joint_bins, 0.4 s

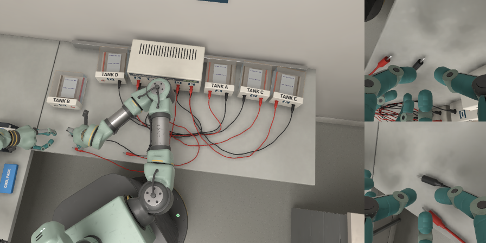R joints 82 38 -96 134 67 -80 -85, 456 -48 73, 47 39 -79, -69 -40 -60, 25, tips 0 -20 147, 18 11 147, -18 10 146. L joints 74 32 -73 94 122 -90 -71, 512 49 83, -6 -49 -87, 91 33 -25, 25, tips 0 21 147, 17 -10 147, -18 -10 147. Torso joints 306. Base. Camera 10 -292 1242, 21 -14 -97, -55 -84 0

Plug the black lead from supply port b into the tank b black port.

113 137 127 121 98 158 89 47 128 128 128 128 128 128 128 128 128 121 115 127 117 117 134 125 46 128 128 128 128 128 128 128 128 128 128 128 128 128
